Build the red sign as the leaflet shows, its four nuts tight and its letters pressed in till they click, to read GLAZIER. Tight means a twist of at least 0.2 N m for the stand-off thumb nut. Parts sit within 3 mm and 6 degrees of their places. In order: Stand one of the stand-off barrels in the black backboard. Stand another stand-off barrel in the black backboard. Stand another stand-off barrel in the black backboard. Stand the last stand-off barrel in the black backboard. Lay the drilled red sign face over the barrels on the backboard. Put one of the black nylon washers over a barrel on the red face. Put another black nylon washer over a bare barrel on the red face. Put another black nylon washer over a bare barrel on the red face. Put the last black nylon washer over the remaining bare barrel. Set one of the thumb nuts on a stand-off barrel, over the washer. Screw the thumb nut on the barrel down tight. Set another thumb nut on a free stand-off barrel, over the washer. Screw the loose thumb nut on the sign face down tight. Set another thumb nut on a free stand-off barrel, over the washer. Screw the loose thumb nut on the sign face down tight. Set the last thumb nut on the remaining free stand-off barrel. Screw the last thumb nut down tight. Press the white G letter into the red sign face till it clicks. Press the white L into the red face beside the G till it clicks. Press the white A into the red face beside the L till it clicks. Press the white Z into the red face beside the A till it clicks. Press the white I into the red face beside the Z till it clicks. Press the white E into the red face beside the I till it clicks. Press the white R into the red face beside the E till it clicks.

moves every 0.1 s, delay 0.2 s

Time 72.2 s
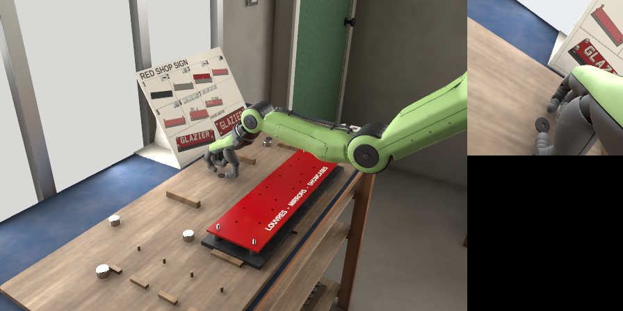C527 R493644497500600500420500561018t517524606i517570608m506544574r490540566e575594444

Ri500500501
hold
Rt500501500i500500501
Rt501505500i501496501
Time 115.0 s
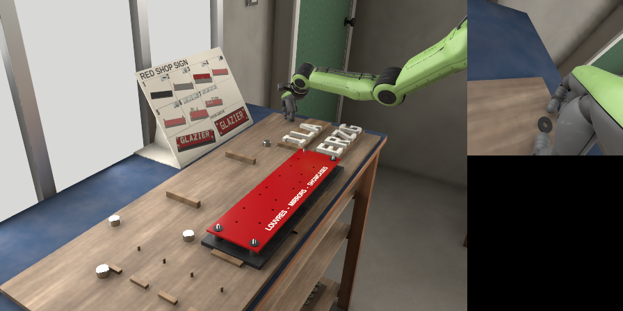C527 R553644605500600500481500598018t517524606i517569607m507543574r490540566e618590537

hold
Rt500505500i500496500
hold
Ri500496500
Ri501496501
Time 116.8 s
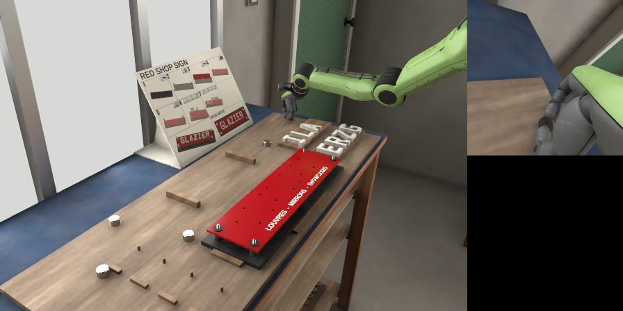C527 R552642605500600500483500599006t518531607i518561608m507543570r490540562e618590538

R500460488500505500500
R501470470500502500500m500500497r500501497
R501484456500497500500
R501494449500493499500m500500497r500501498
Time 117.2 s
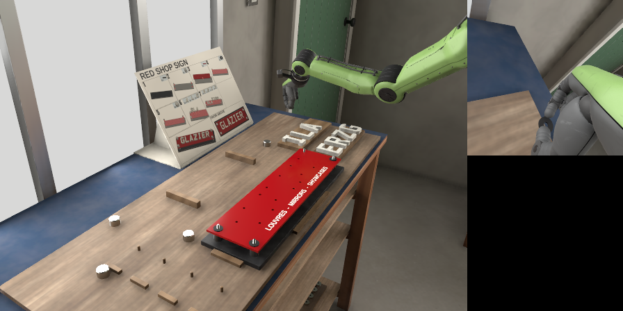C527 R552630603500600500488500599006t518531607i518561608m507543567r490541559e619589539

R501500446499490499500
R500502445499487500500
R499501446499485500500m500501499r500501499
R499501447499483499500
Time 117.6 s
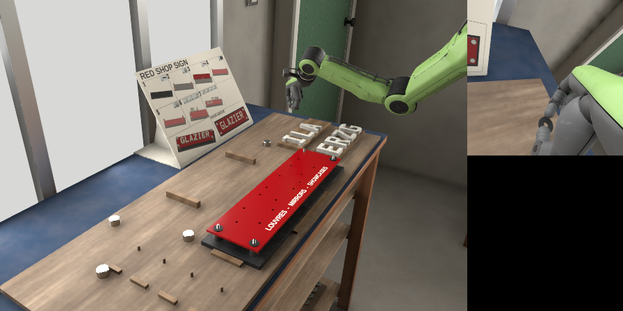C527 R553625579500600501477499597006t518531607i518561608m507543564r490542556e628600532

R499502449499482499500
R500502451499482500500
R500502453499482500500
R499501455499482500500
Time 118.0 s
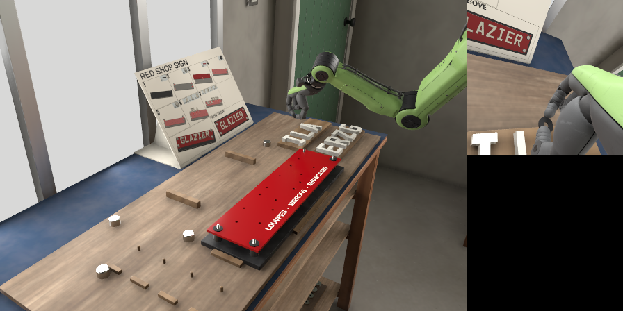C527 R553625560500600501456499590007t518531607i518561608m507544563r490543555e632605526

R499501456499483500500
R499501457499483500500
R500501458500482500500
R500500458500482500500
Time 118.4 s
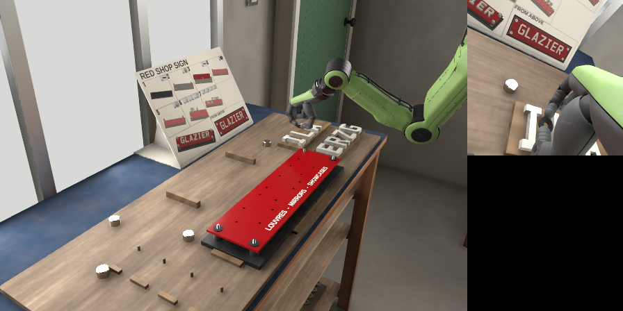C527 R553626538500600500432500573007t518531607i518561608m507544563r490543555e636613512

R500504461499483499500
R500511465499485499500
R500512475499489500500
R499506488
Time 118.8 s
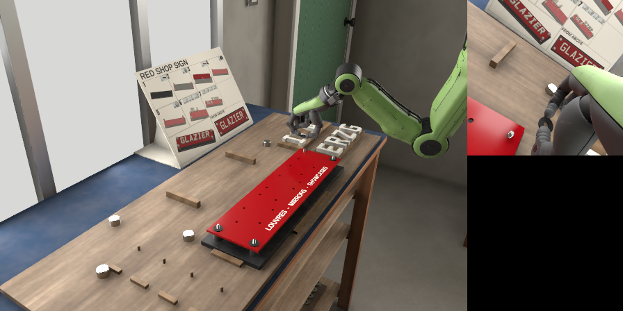C527 R553627521500600500415500553007t518531607i518561608m507544563r490543555e637617500

hold
hold
R500500499
R500501499t499505497
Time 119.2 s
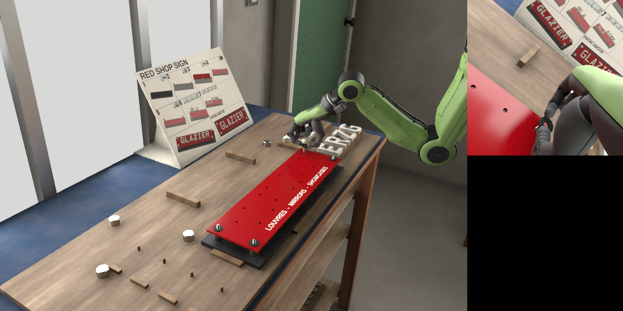C527 R553629516500600500412500547007t518531607i518561608m507544563r490543555e638618497

R500503498500499500500
R500504498
R500505499500499500500
R500505500
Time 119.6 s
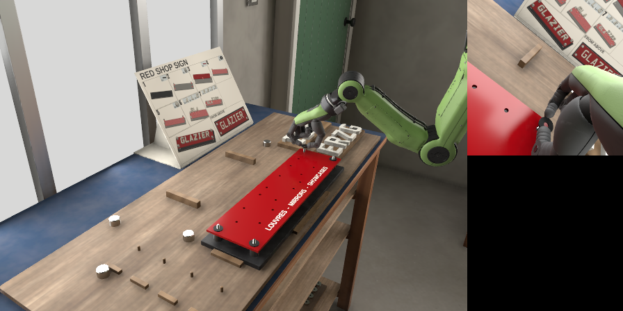C527 R553630516500600500411500546007t517531607i518561608m507544563r490543555e638618496

R500505500
R500505500
R500505500
R500504500
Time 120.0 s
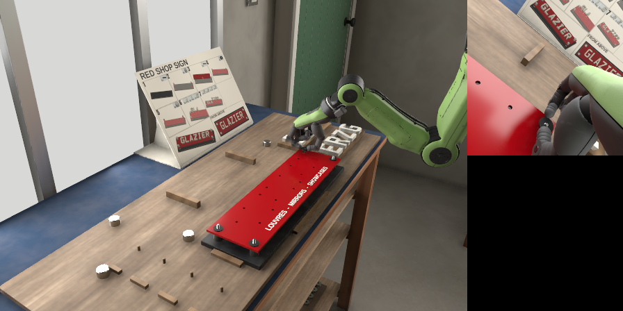C527 R553632516500600500411500545007t517531607i518561608m507544563r490543555e639619495

hold
hold
hold
hold
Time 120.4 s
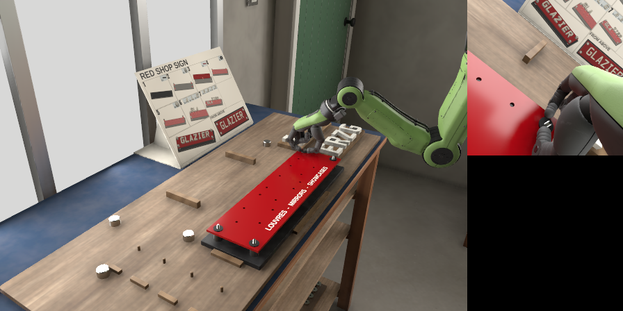C527 R553634516500600500411500545007t517531607i518561608m507544563r490543555e640619495

hold
R501500500
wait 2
Rt500504498i501494497
Rt500501499i500498499
Rt500499500i500501500
Rt500497501i500502500
Rt500496500i500504500
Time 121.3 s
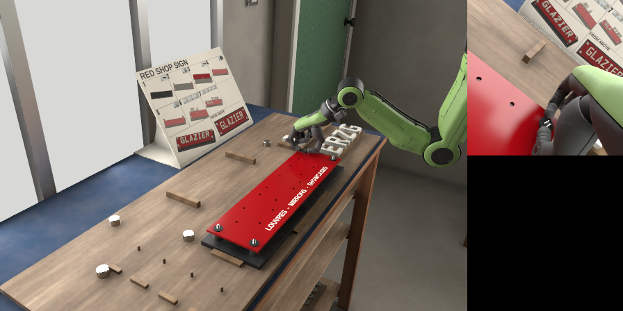C527 R553634516500600500411500545007t517531607i518562608m507544563r490543555e640619495

Rt499493501i499508500m500499503r500499503
Rt500495501m500500506r500499505
Rt500497500m500500506r500499506
Rt500499499m500500506r500499506
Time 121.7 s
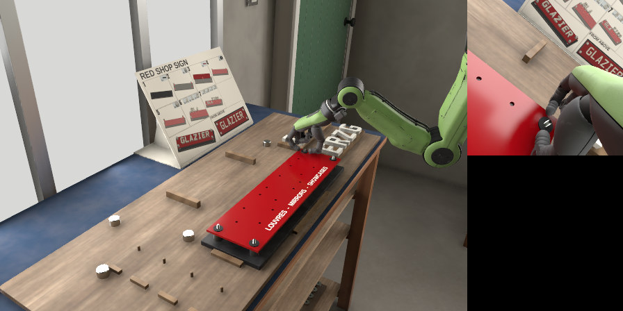C527 R553634516500600500411500545015t517525607i517568608m507544565r490542557e640619495

Rm500500505r500499505
R500498500m500500504r500499504
R500493500
R500485500
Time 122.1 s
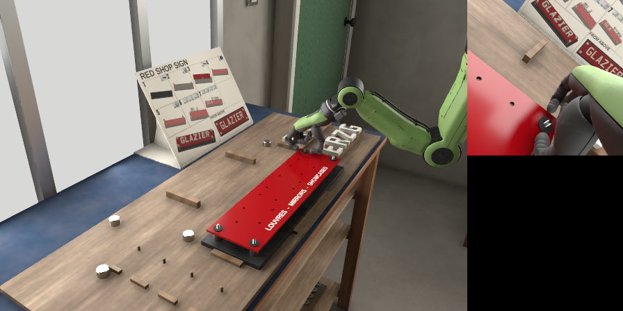C527 R553634516500600500411500545018t517524607i517570608m507544572r490541564e640619495

R500474500500501500500
R500467500
R500477500500501500500
hold
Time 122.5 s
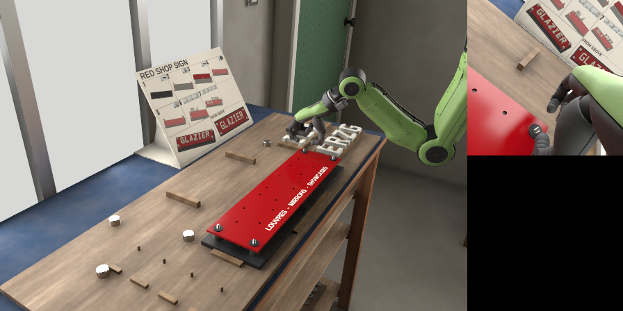C527 R553623516500600500411500546019t517524607i517570608m507544574r490540566e635617497

hold
hold
Rt500500501i499501502
Rt501495508i498508510
Rt502482516i497521516
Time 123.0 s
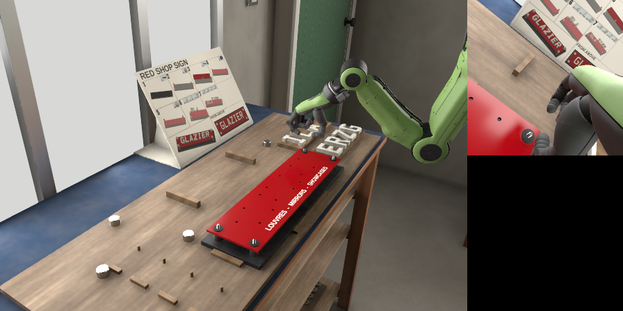C527 R554621516500600500412500547019t517524607i517570608m507544574r490540566e633617498

Rt499471515i499528513
Rt500472508i501522505
Rt499482501
Rt498492499i501506499
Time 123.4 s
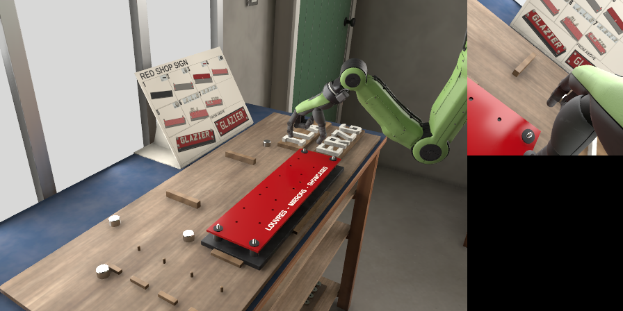C527 R553621516500600500412500547061t517496624i515600625m507544574r490540566e633617498

Ri500504499
hold
hold
R486500517500505500500t500511501i500494501
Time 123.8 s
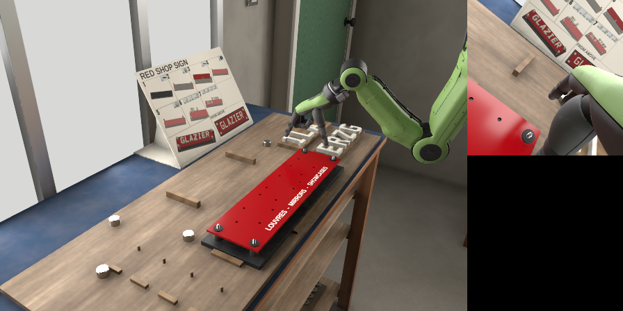C527 R553621516500600500412500547071t515488623i515604624m507544574r490540566e633617498

R472500534500510500500i500488501
R467500541500511500500t500513501
R468500541500511500500t500512500i500494499
R469499540500510500500t500513500i500493499
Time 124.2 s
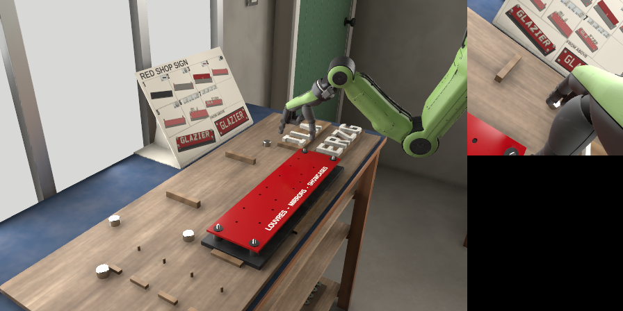C527 R544621528500600500418500557053t515499624i515591626m507544574r490540566e625613505

R470501539501508501500t500512500i500490500
R476514532501505501500t500511500i500489500
R483524523t500510500i500489500
R492518513t500505500
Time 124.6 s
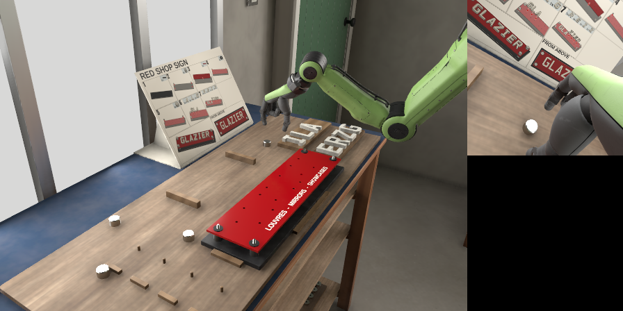C527 R531624543500600500425500566033t515514625i515581626m507544574r490540566e615606513

Ri500495499r500500499
Ri500497500r500499500
Rt500499500i500499500
Rt500504499i500495499r500500499
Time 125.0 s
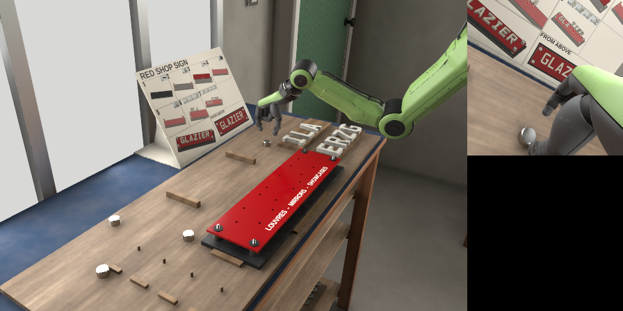C527 R529628547500600500425500566024t515519625i515573625m507544574r490540565e615606513

Rt500504500i500498500r500501500
R500502500t500504500i500497500
R500513500t500501500i500501500r500500501
R499524500500499500500
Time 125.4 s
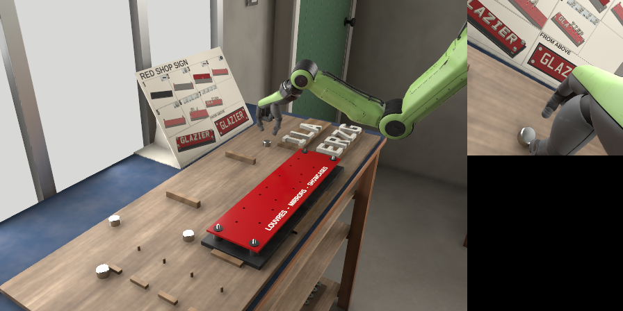C527 R529629547500600501425499566019t515523624i515570625m507544574r490541565e615606513

R499525500
R500519500500499500500
R501510500
hold
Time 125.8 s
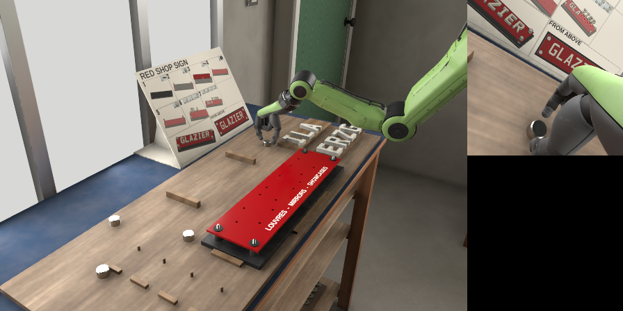C527 R529638547500600500424500565019t515523624i516571625m507544574r490540566e617607512

R500500500i500501500
Rt500505500i500497500m500500499r500500499
Rt500508499i500493499m500500497r500500497
Rt501512498i501490498
Rt501511497i501490498m500500497r500500497
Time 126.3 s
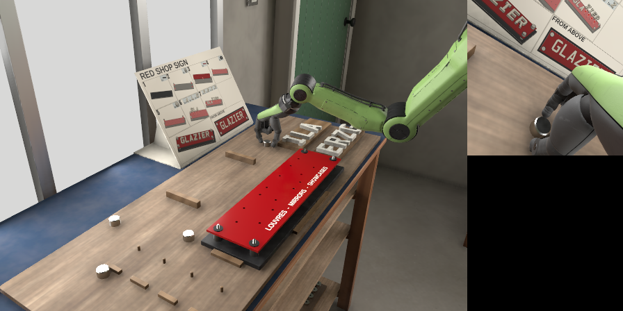C527 R529639547500600500424500565019t515523624i516571625m507544574r490540566e617608512

Rt501509498i501491498m500500497r500500497
Rt500508498m500500497
Ri501491498m500500497r500500497
Rt500509498i501491498m500500497
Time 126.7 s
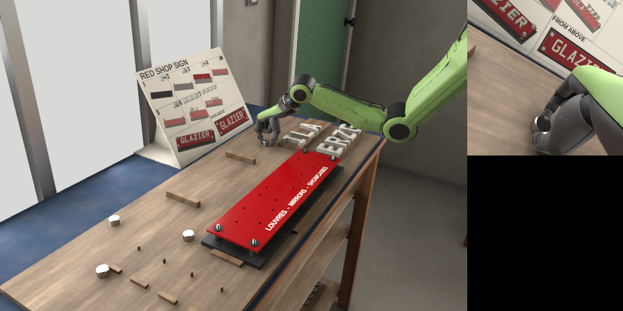C527 R529639547500600500424500565009t516531623i516565624m507544570r490540562e617608512

Rt501510498m500500497r500501497
Ri501491498m500500497
R500497500
R500483500500501500500t501511497i501489497m500501498r500501498
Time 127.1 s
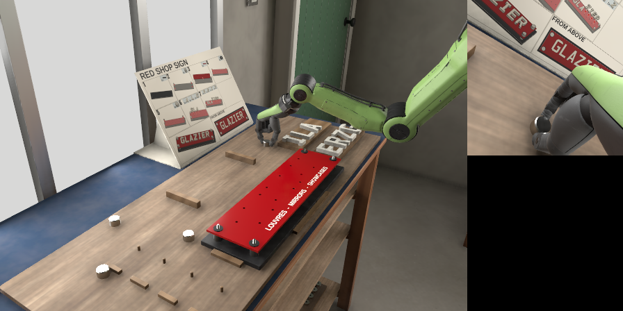C527 R529639547500600500424500565008t515531624i516564624m507544565r490541558e617608512

R500468498500502500500
R506461492
R514463483
R522477473500497500500
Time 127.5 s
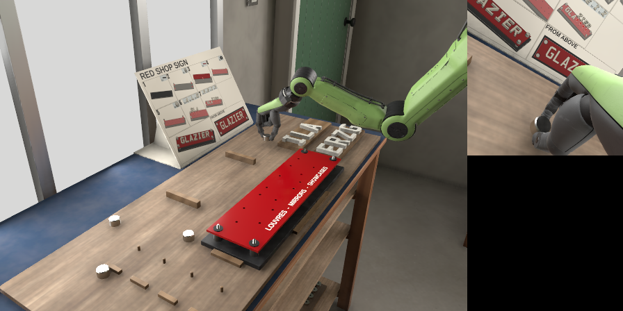C527 R529632547500600500425500566009t515531624i515564625m507545563r490542556e616607513

R529492464500493499500
R533500459500491499500
R533501459500490499500
R532501459499489499500
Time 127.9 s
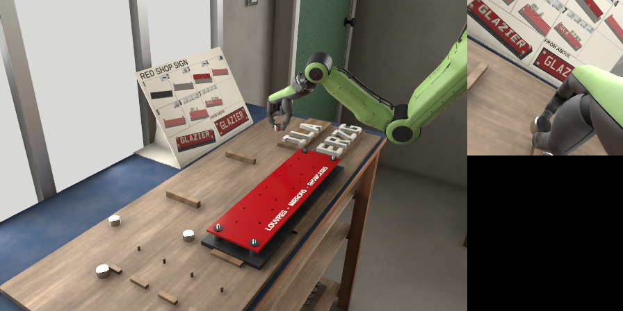C527 R540621534500600501421499561009t515531624i515564625m507545563r490542556e624612508

R530501461499489499500
R519502475499493500500
hold
R500501498
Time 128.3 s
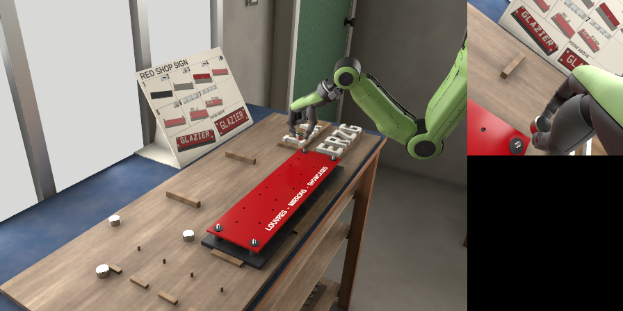C527 R553621517500600501413499548009t515531624i515564625m507545563r490542556e634617499

hold
hold
R500502499500499499500
R500505499
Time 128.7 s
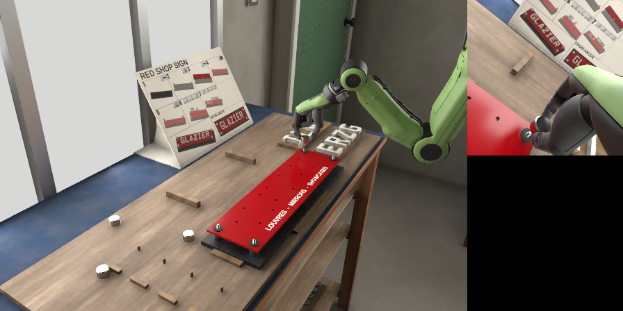C527 R554622516499600500412500548009t515531624i515564625m507545563r490542556e634617498

R499505499
R500505499
R500505499
R500505499500499500500
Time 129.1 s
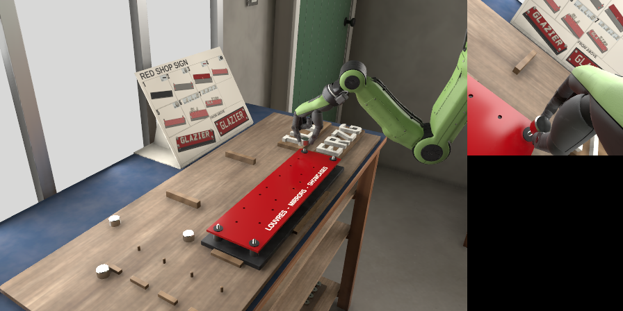C527 R554623516500600500412500547009t515531624i515564625m507545563r490542556e635617498

R500506499
R500506499
R500505500
R500504500
